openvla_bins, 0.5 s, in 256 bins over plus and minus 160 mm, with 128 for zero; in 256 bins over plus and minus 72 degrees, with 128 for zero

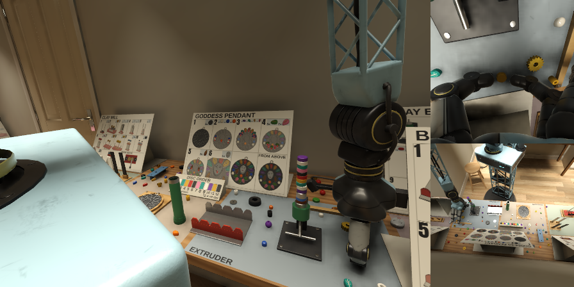R 315 222 438, 20 93 31, 60 -36 71, 27, tips 0 -27 158, 30 124 157, 0 24 161, -30 124 157. Camera 1141, -8 -96 -26

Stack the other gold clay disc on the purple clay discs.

128 128 128 128 128 128 22 128 134 128 128 128 128 128 121 128 128 128 128
